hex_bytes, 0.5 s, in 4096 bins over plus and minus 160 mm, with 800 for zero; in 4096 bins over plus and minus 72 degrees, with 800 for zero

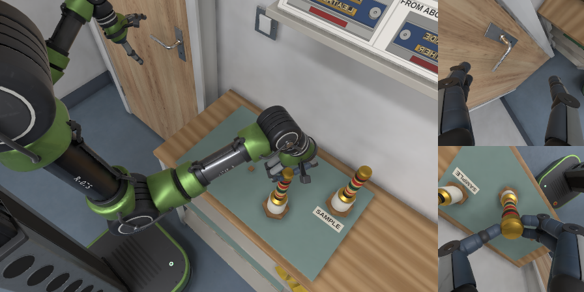R 172 735 394, -5 100 0, -98 -5 -20, 27, tips 0 -22 129, 12 22 131, -12 22 131. L -283 658 883, 37 76 54, -3 59 -81, 126, tips 0 75 145, 12 -74 147, -12 -74 147. Base. Camera 1775, -2 83 56, 100 2 0

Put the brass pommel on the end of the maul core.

8078187FA8527FEB07E758007B683580082F81580082F815800800800800800800000800800800800800800800800800800800800
